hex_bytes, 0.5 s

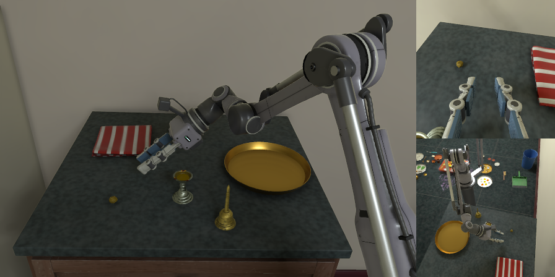R -128 474 684, -76 63 -17, -21 1 98, 31. Camera 531, 2 51 86, 100 -4 0

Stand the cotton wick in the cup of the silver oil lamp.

8D371C833696805927B47
